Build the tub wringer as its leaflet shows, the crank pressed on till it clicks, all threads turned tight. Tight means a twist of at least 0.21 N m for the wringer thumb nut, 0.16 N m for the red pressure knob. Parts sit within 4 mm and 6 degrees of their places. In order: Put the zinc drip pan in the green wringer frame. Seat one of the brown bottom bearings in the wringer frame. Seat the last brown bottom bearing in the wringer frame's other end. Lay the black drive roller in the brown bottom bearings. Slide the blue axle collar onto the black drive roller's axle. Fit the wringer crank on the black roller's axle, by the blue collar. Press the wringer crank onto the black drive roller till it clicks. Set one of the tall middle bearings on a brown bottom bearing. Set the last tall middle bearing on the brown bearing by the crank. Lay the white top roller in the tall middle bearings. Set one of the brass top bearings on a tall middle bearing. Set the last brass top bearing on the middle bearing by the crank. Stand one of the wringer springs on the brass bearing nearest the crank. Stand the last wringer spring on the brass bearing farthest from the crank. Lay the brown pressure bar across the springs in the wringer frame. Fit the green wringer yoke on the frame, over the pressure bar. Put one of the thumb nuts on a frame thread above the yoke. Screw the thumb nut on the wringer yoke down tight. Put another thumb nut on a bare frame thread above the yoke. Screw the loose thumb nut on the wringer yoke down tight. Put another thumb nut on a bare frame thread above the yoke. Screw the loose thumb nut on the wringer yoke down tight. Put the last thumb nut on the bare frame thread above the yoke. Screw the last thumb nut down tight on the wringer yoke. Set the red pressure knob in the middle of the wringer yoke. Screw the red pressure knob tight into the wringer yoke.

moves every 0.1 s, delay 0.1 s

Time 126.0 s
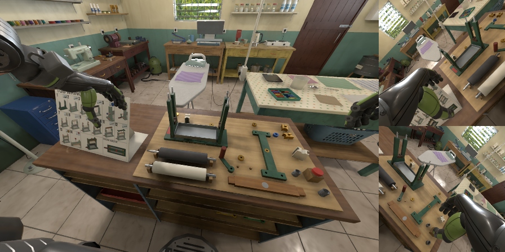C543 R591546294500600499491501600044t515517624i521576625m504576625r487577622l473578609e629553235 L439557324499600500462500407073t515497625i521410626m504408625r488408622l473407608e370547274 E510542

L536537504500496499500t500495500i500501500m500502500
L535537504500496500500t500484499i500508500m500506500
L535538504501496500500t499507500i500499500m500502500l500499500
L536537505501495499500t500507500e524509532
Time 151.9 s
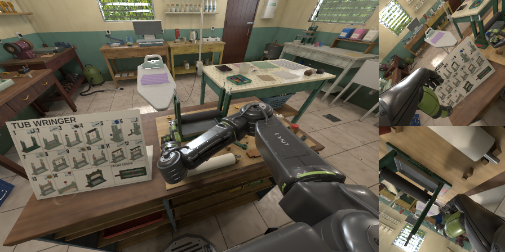C543 R480587344485475596494597524009t515530624i515563625m506545562r490543556l478542551e549561325 L394545283499600499503499400064t515493625i521414626m504413626r487413622l473411609e363545211 E483542

hold
hold
hold
hold
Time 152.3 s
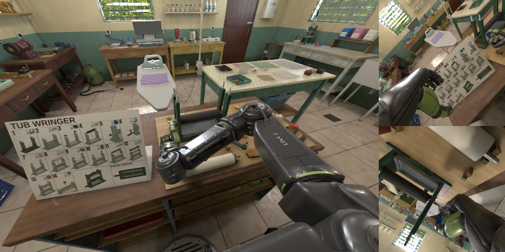C543 R479587344485475596495597525009t515530624i515563625m506545562r490543556l478542551e548562326 L394545282500600499503499400064t515493625i521414626m504413626r487413622l473411609e364546211 E483542

hold
hold
R497505505
R491513512
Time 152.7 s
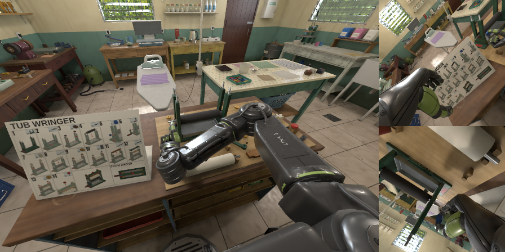C543 R479587344485475596494597525009t515530624i515563625m506545562r490543556l478542551e548561325 L394545282500600499503499400064t515493625i521414626m504413626r487413622l473411609e363546211 E483542

R486521519500501501500
R483527524
R482530527500501501500
R482528527
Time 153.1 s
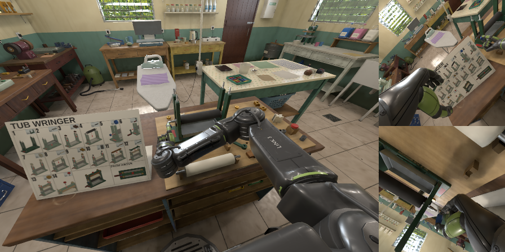C543 R473598354486474596494597525009t515530624i515563625m506545562r490543556l478542551e545566325 L394545282500600499503499400064t515493625i521414626m504413626r487413622l473411609e363546211 E483542

R486519524
R491509522
R494500520
R496496517
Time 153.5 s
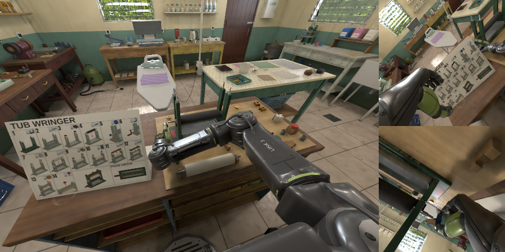C543 R467605364487474596494597525009t515530624i515563625m506545562r490543556l478542551e541570324 L394545282500600499503499400064t515493625i521414626m504413626r487413622l473411609e364546211 E483542

R499495510
hold
hold
hold
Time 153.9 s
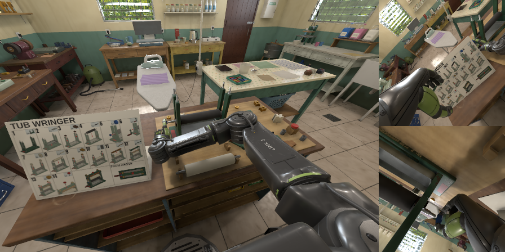C543 R466604368487474596494597525009t515530624i515563625m506545562r490543556l478542551e540569324 L394545282500600499503499400064t515493625i521414626m504413626r487413622l473411609e363546211 E483542

hold
hold
Rt501515495
R502500499
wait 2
Rt502517495i503483495
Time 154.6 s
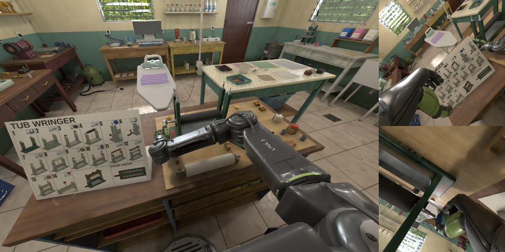C543 R466604368487475596494597525009t515530624i515563625m506545562r490543556l478542551e540569324 L394545282500600499503499400064t515493625i521414626m504413626r487413622l473411609e363546211 E483542

hold
R504499497
R506499494
R507499496t501515496i502485495
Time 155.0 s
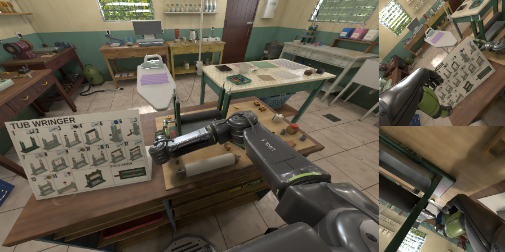C543 R467604367487475596494597525009t515530624i516563625m506545562r490543556l478542551e541569324 L394545282500600499503499400064t515493625i521414626m504413626r487413622l473411609e364546211 E483542

R506499499
R505499500t501513497i501487496
R503499500i502488496
R503499501t502512497
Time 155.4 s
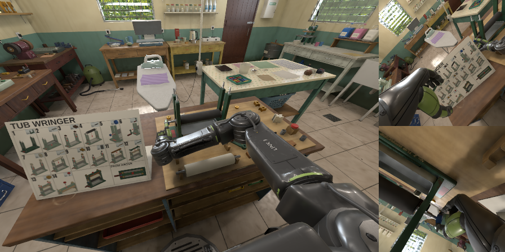C543 R469604367487475596494597525010t514529624i515563625m506545562r490543556l478542551e543569324 L394545282500600499503499400064t515493625i521414626m504413626r487413622l473411609e363546211 E483542

R503499502i502489497
R503498501
R503498501500501501500t502513496
R503498501500502501500
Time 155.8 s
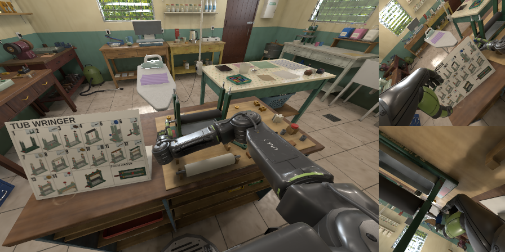C543 R469604368487475596494597525010t514529624i516563625m506545562r490543556l478542551e543569324 L394545282500600499503499400064t515493625i521414626m504413626r487413622l473411609e363546211 E483542

R504499500500503501500
R503499500t502511497
hold
hold
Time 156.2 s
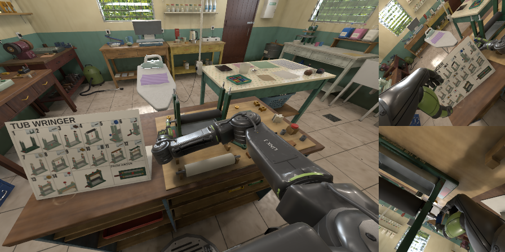C543 R470604368490475596493597525010t515530624i516564625m506545562r490543556l478542551e543569324 L394545282500600499503499400064t515493625i521414626m504413626r487413622l473411609e363546211 E483542

hold
R502499500500501500500
R503499501500503501500
R503498502499505502500
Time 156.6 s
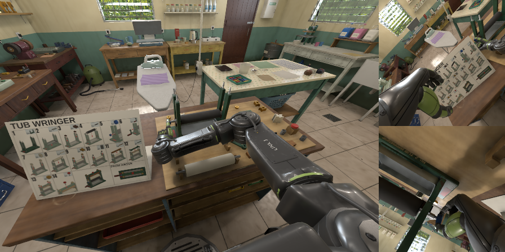C543 R471604368491475596494597525010t515530624i516564625m506545562r490543556l478542551e543569324 L394545282500600499503499400064t515493625i521414626m504413626r487413622l473411609e363546211 E483542

R502498502499506503500
R503498501498503506500
R503498500497499511500
R504498500496496515500
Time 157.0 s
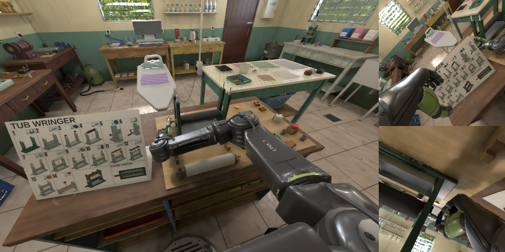C543 R472604369498477597488597523010t515530624i516564625m506545562r490543556l478542551e542570324 L394545282500600499503499400064t515493625i521414626m504413626r487413622l473411609e364546211 E483542

R503498500496496515500e517501500
R503499500498498506500
R503499501501501496500
R503500501504503488500
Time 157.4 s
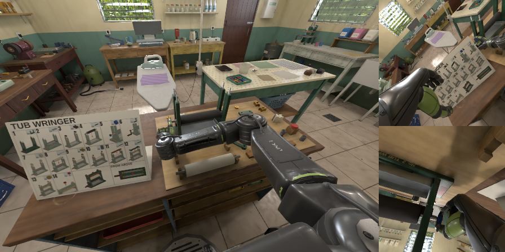C543 R472604369497480598474595518009t514530624i516564625m506545562r490543556l478542551e548571324 L394545282500600499503499400064t515493625i521414626m504413626r487413622l473411609e363546211 E483542

R503500500505505484500
R503500500505505483500
R503500500505505483500
R503500500505505483500
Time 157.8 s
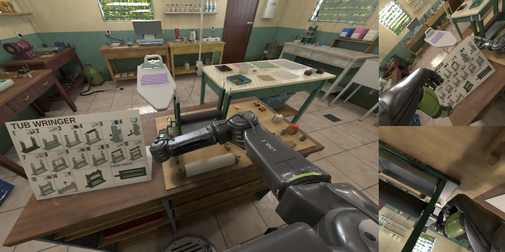C543 R473604369498474597498597526009t514530624i516564625m506545562r490543556l478542551e542570324 L394545282500600499503499400064t515493625i521414626m504413626r487413622l473411609e364546210 E483542

R502499499504504485500t503511497
R503499499501501497500
R502499498497498509500
R502498498495496517500
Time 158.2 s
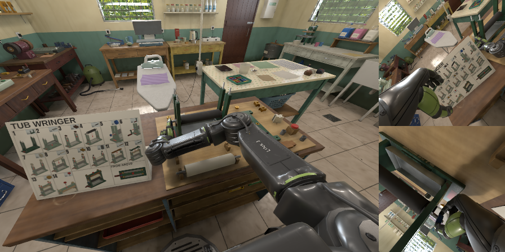C543 R473604369498471596510595529010t516529624i516564625m506545562r490543556l478542551e536570323 L394545282500600499503499400064t515493625i521414626m504413626r487413622l473411609e364546210 E483542

R502497499494494521500e521500502
R501497500494494522500
R501497500495494519500
R501498501499498506500
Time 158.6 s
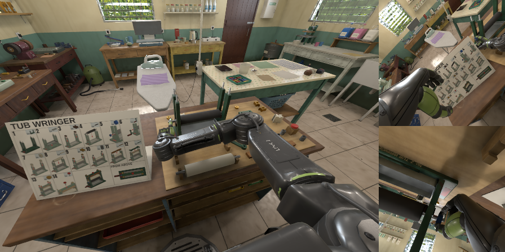C543 R473604369499479598480596521010t516529624i516564625m506545562r490543556l478542551e545570324 L394545282500600499503499400064t515493625i521414626m504413626r487413622l473411609e363546210 E483542

R501499502502502492500
R500500502505504484500
R501501501505505482500
R501500500505505482500
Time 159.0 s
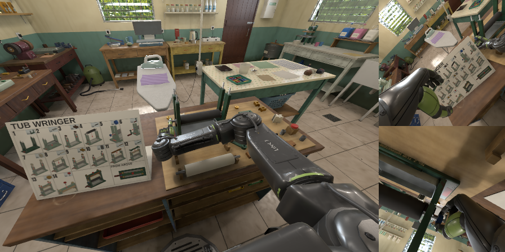C543 R473604370498475597492597524010t516529624i516563625m506545562r490543556l478542551e544570324 L394545282500600499503499400064t515493625i521414626m504413626r487413622l473411609e363546210 E483542

R502500499505504484500
R503499499502501496500
R503498499498498508500
R504497499496497514500
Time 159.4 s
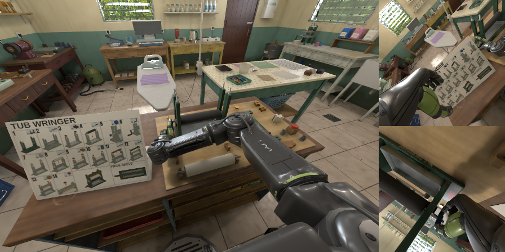C543 R473604370498472596505596528010t516529624i516563625m506545562r490543556l478542551e538570323 L394545282500600499503499400064t515493625i521414626m504413626r487413622l473411609e364546210 E483542

R504497500496497513500
R503499500498498506500
R502500500500500499500
hold
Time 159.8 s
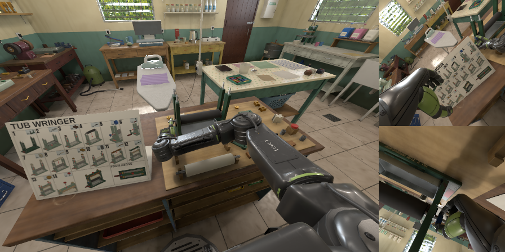C543 R474604370498476597492597524010t516529624i516563625m506545562r490543556l478542551e544570324 L394545282500600499503499400064t515493625i521414626m504413626r487413622l473411609e363546210 E483542

hold
hold
hold
R503499500t500512497i501488496
R505499501
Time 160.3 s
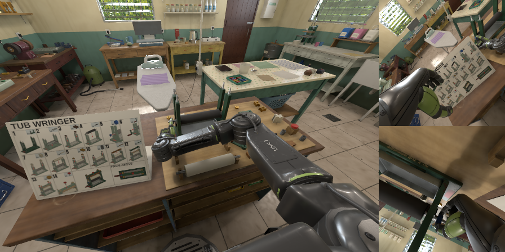C543 R474604370499475597494597524010t516529624i516563625m506545562r490543556l478542551e543570324 L394545282500600499503499400064t515493625i521414626m504413626r487413622l473411609e363546210 E483542

R505499501
R505498501
R505498501
R505499501t501510497i502491497
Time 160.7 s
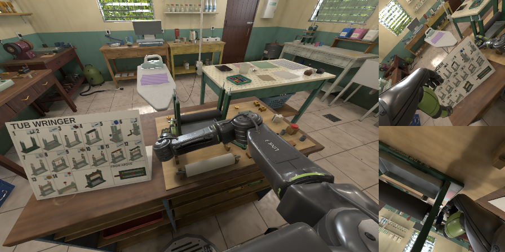C543 R476604370498476597494597524010t515529624i515563625m506545562r490543556l478542551e545570324 L394545282500600499503499400064t515493625i521414626m504413626r487413622l473411609e363546210 E483542

Rt500503499i500497499
Rt500499500i500501500
Rt500497500i500503500
Rt500495500i500505500
